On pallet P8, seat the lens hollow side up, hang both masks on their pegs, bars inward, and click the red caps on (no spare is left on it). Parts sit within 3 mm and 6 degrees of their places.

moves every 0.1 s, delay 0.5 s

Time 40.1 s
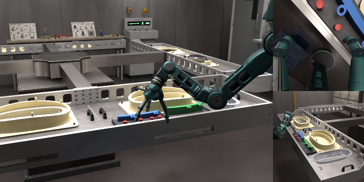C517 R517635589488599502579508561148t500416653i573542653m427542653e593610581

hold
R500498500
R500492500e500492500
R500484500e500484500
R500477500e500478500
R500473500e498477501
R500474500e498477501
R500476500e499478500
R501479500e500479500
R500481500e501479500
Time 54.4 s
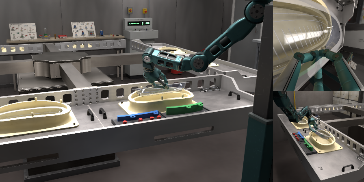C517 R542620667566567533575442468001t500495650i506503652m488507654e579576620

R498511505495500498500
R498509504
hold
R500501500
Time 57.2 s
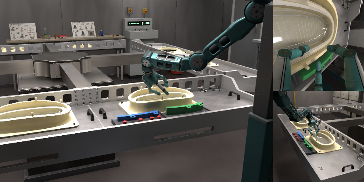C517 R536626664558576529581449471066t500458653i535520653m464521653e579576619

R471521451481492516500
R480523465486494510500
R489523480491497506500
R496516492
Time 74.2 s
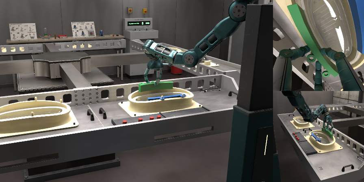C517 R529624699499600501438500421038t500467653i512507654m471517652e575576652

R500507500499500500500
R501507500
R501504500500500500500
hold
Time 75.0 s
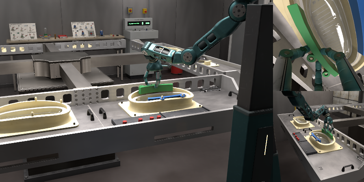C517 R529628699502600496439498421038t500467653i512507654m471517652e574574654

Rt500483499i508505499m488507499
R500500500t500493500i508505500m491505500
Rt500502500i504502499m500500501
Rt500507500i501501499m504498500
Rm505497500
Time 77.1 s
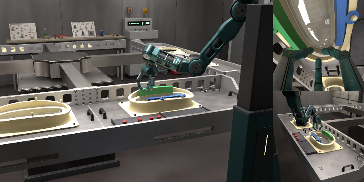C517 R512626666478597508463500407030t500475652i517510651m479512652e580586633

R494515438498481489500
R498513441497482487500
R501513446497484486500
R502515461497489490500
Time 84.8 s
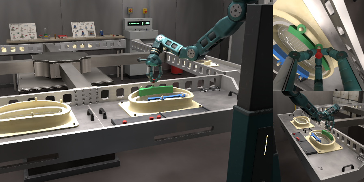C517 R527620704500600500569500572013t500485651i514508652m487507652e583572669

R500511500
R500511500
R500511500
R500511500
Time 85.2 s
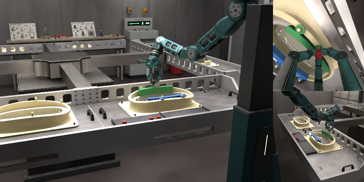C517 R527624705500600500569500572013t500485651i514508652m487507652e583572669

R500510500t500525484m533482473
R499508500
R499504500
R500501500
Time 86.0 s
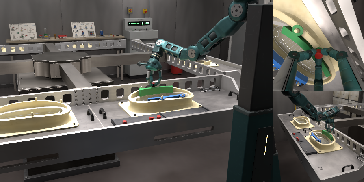C517 R527627705500600500569500572013t500485651i513508651m487507651e583572669

Rt500514493i481490489m519490489
Rt500501500i499500500m501500500
Rt500499500i501500500m499500500
R500498500t500499499i501501499m499500499
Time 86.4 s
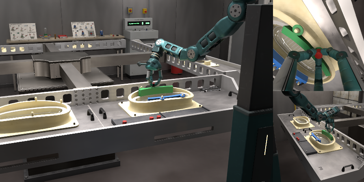C517 R527626705500600500569500572013t500485651i513508651m487507652e584573669

Rt500498499i501501499m499500499
Rt500498499i502501499m499500499
Rt500494500i504503500m495503499
Rt500495501m494503500
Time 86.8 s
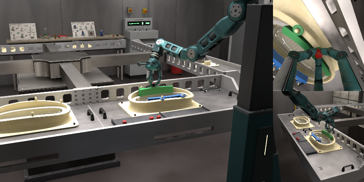C517 R527626705500600500569500572017t500484652i515509652m485508653e583572669

Ri503502501m496503500
Rm498501501
R499495498
R498485495500500501500
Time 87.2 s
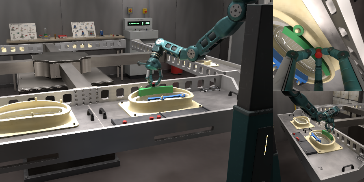C517 R527626705500600500569500572022t500481651i517510651m483510652e583572669

R492482484501499505500
R485489467502498511500t500499500
R482500451503498514500
R483505441504498515500
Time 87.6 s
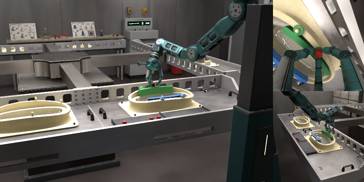C517 R527625705500600500569500572031t500477652i520512652m479512652e583572669

R488508436503499512500
R493508435502500510500
R497509436500501507500
R499510436
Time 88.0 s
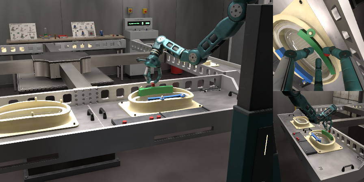C517 R521620693487599503568507573031t500476652i520512652m479512653e587580660

R501512437499501500500
R502515437498501497500
R503517438497501493500
R503518439497500490500
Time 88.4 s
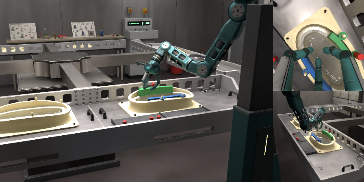C517 R516624667473596506566513574031t500476652i520512652m479512653e596592643

R504519440497500487500
R505519444497500485500
R505519456497500487500
R503520473498500491500
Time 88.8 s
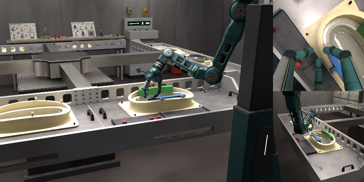C517 R517629642477597505568512573031t500476652i520512652m479512653e602595632

R502517488
R501508496499500499500
hold
hold
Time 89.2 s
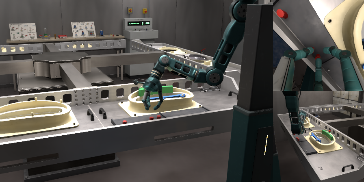C517 R519637619496600501569502572031t500476652i520512652m479512653e598594626

hold
R499507501
R499514501
R500516501
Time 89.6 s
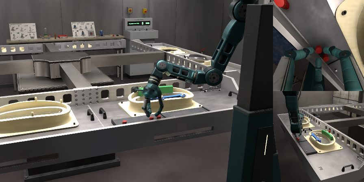C517 R520642616500600500569500572031t500476652i520512652m479512653e597594625

R501512501
R501506500
R500502500
hold
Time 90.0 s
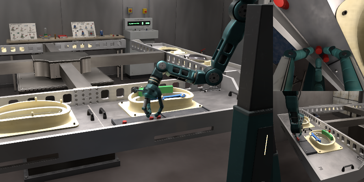C517 R519644616500600500569500572031t500476652i520512652m479512653e597594625

hold
Rt500502500i498499500m503498500
Rt500504500i496498500m505497500
hold
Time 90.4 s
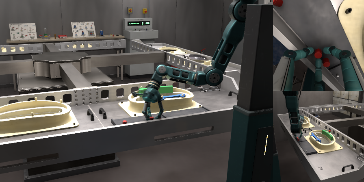C517 R520647616500600500569500572031t500476652i520512652m479512653e598594625

Rt500504500i496498500m505497500
Rt500504500i496498500m505497500
Rt500504501i496498500m505497500
Rt500502500i496497500m501499499
Rt500509496i487493493m514492492
Rt500520488i475485482m526485481
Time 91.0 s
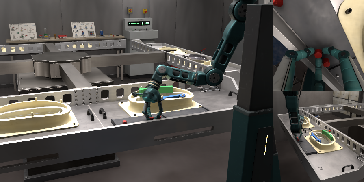C517 R519647616500600500569500572023t500479652i517510652m483510653e598594625

Rt500524485i470483476m531482476
R500498500t500519489i476486483m524486483
R502489503500501501500
R505478509499502503500
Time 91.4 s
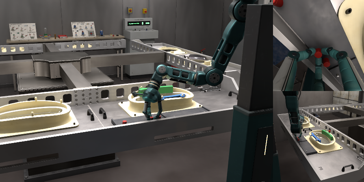C517 R520647616500600500569500572018t500482653i515509653m486508653e598594625

R516475525499504508500
R528477540499507512500t500520489i475485482m525485483
R539480549499510513500t500523486i472484478m528484479
R544481551499512511500t500526484i469482475m530482476
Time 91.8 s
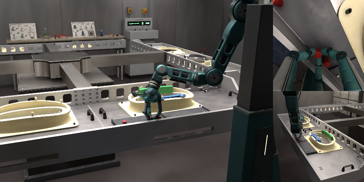C517 R520647616500600500569500572014t500483652i513508652m488507651e598595625

R546481550499514507500t500527483i468481473m531481474
R546481548500515502500
R545482548500516496500i468481473
R545483548499516491500
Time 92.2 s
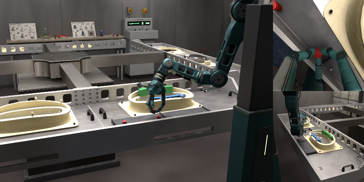C517 R527637627487599499574510567014t500483652i513508652m488507652e613598627

R544483548498516488500
R541485544498515486500
R532494534498511488500
R521503522498507491500
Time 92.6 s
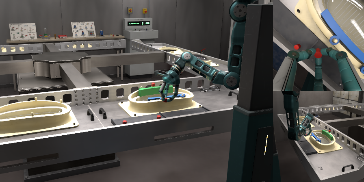C517 R546629647478598501584518551014t500483651i513508652m488507651e626599623

R510505510
hold
hold
hold
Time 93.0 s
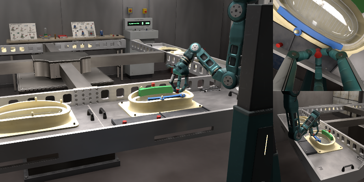C517 R563623665494600501595506532014t500483651i513508652m488507651e621599628

R501504501501500499500i468480473m530481475
R503508501i469480473m530481475
R502511500i469480473m530481475
R501511500i469480473m530481475
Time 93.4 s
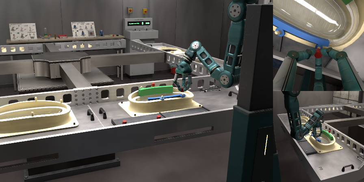C517 R567624669499600499596501528014t500483651i513508652m488507651e621599629

R500512499i469480473m530481475
R500511500i469480473m530481475
R500511500i469480473m530481475
R501510500i469480473m530481475
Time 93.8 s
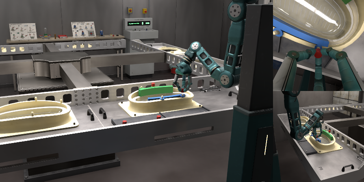C517 R568626669500600500596500528014t500483651i513508652m488507651e622599628

R501510500i469480473m530481475
R500509500t500526484i468482474m532481473
R500505500
R500501500
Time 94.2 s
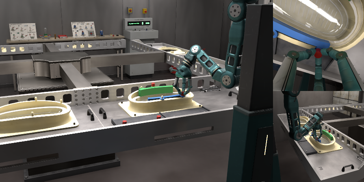C517 R568630669500600500596500528014t500483651i513507651m488507651e623599627

R500498500
R500496500
R500496500
hold
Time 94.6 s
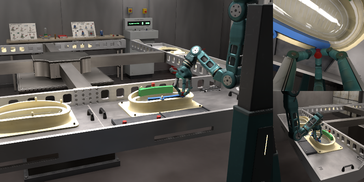C517 R568631669499600501596501528013t500483651i513507651m489507651e623599627

hold
Rt500514493i482490489m518490489
Rt500501500i499500500m501500500
Rt500499500i501500500m499500500
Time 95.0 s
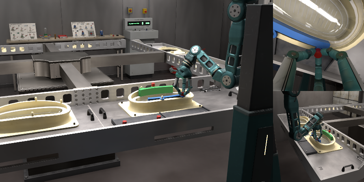C517 R568630669500600500596500528013t500483651i513507651m489507651e623599627

Rt500499499i501501499m499500499
Rt500498499i501500499m499500499
Rt500498499i501501499m499501499
Rt500497500i502501500m498501499
Rt500498500
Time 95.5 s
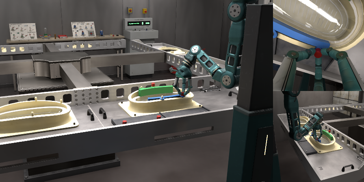C517 R568630669500600500596500528018t500481652i515508652m487508652e623599627

Rt500500501i503502500m496502500
Rt500500501i503502501m496502501
R499495499t500499501m496502501
R498485498500500501500i502501501
R489481490502498504500m498501501
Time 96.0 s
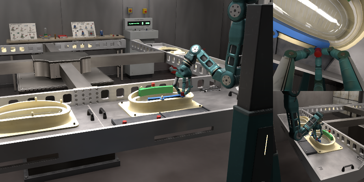C517 R568629669500600500596500528023t500478651i517510651m485509651e623599627

R475486477504494509500
R465496464505491511500
R461506456504489511500
R461514452502488508500
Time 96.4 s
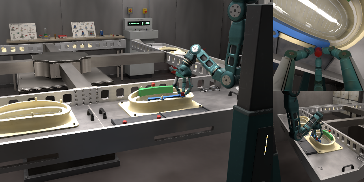C517 R568627669500600500596500528029t500477652i519511652m481511652e622599628

R462519452500488504500
R463521452499489499500
R464522451498490495500
R466520450497492492500
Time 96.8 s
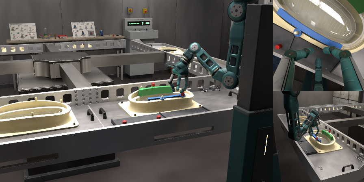C517 R555624657487599506592510538030t500477652i520512652m480512652e625599624

R470517451498493489500
R476516460498495490500
R486518475499497493500
R495516489499499497500
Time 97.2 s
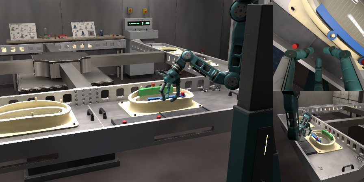C517 R539632637486599504585510552030t500477652i520512652m480512652e621599625

hold
hold
R500500500
hold
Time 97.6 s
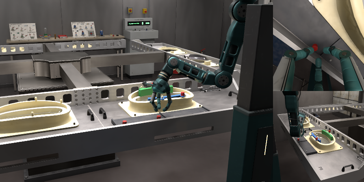C517 R530639621500600501581500558030t500477652i520512652m480512652e608597625

hold
hold
R500506500
R500513500499499500500
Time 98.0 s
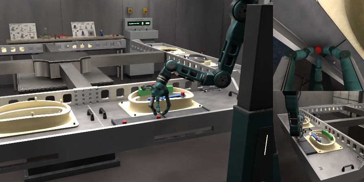C517 R530641620500600500581499558030t500477652i520512652m480512652e608597625

R500515500
R500511500
R500506500
hold
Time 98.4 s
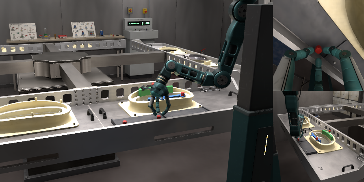C517 R529642620500600500581499558030t500477652i520512652m480512652e608597625

hold
hold
Rt500505500i496498500m504498500
hold
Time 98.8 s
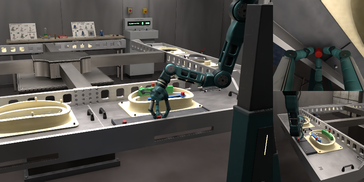C517 R529647620501600499581500559030t500477652i520512652m480512652e609597625

Rt500505500i496498500m504497500
Rt500505500i496498500m505497500
Rt500505500i496498500
Rt500505500i496498500m505497500
Rt500505497i493496496m508496496
Rt500516491i479488487m521488486
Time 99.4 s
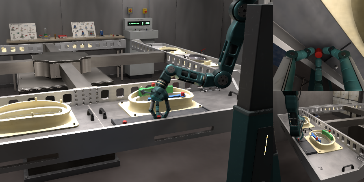C517 R529647620500600500581500559023t500481652i517510652m483510653e609598625

Rt500525483i468482474m532481473
Rt500527482i467481472m534481471
R500494501i467481473m533481473
R500483503500500501500t500526484
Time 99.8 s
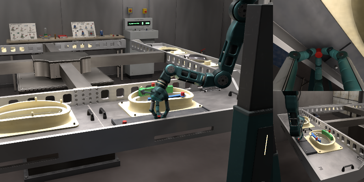C517 R529647620500600500581500559018t500484653i515509653m485509654e609598625

R501473514501500504500
R504469531501501507500
R506467546501502507500
R508465553501503505500
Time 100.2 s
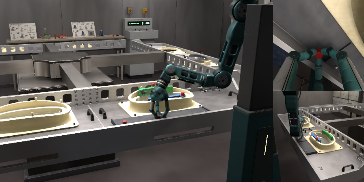C517 R529647620500600500581500559013t500486651i513508651m487508652e609598625

R509466554501504500500
R510470554500505495500
R509482545499504492500
R507496532499503493500
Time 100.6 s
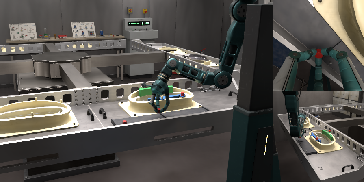C517 R530636628494600501581505558013t500486651i513508651m487508652e611598627

R505504518499502495500
R503504507
R501501501500500499500
hold
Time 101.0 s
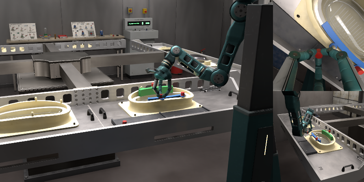C517 R535623650494600501584504554013t500486651i513508651m487508652e605596634

hold
hold
R499504501
R500508501
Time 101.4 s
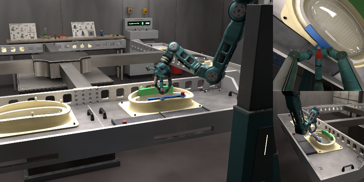C517 R537624656500600499586500552013t500486651i513508651m487508652e603595636

R500511501
R500511501
R500511500
R500511500
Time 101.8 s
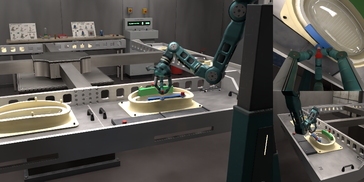C517 R536624656500600500585500552013t500486651i513508651m487508652e603595636

R500512500
R500511500
R500510501
hold
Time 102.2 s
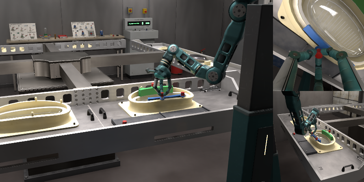C517 R536628657500600499585500552013t500486651i513508651m487508652e604596636

R499506501
R499502501
R499499501
R500496501
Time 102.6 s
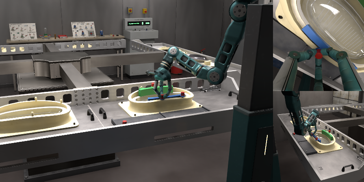C517 R536630656499600500585501552013t500486651i513508651m487508651e605596635

hold
hold
Rt500520488i475485482m526485481
Rt500507497i491495495m510494495
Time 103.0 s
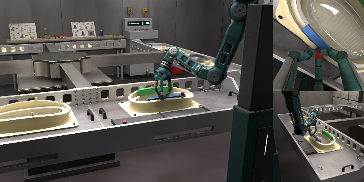C517 R536630656500600500585500552013t500486651i513508651m487508651e605596635

Rt500499500i501500500m499500500
Rt500499500
Rt500499500i501501500m499500500
R500499500t500499499i501501499m499500499
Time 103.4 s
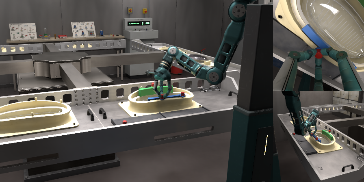C517 R536630656501600499585500552013t500486651i513508651m487508652e605596635

Rt500495500i504503500m496502499
Rt500493500i505503500m496503499
Rt500495501i504502501
hold
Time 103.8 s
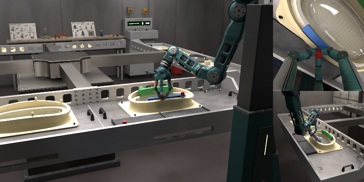C517 R536629657500600500585500552019t500483652i515509652m484509653e605596635

R500499500m499500501
R498490498500500501500
R494483495500499503500
R481487485500497507500
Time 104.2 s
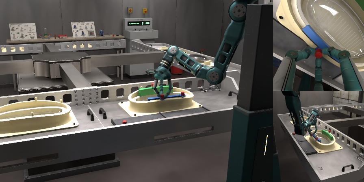C517 R536629657500600500586500552028t500478652i519511652m481511652e605596635

R467498474501494512500
R458508466500493514500
R455513463500493514500
R454514461499493511500
